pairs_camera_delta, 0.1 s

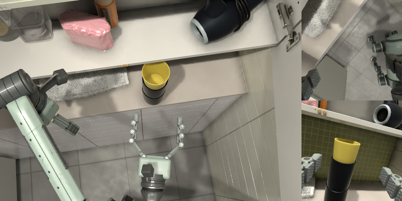R 21 46 832, 8 -98 20, 100 8 -1, 105. L -241 44 752, -1 26 97, 87 48 -12, 116. Camera 1048, 1 -26 -97

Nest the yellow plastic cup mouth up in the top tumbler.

done
